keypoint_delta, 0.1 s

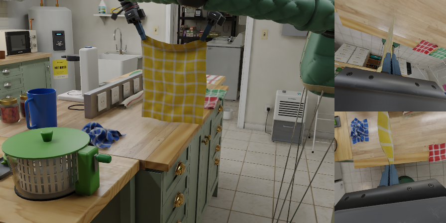R 154 93 1421, -42 90 9, 23 0 97, 2. L -103 100 1500, 42 90 -10, 23 0 97, 2. Base. Camera 1400, 1 28 96, 100 -2 0

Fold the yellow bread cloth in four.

R498505492502499515503499505 L503505513496501484494501494 B500500500
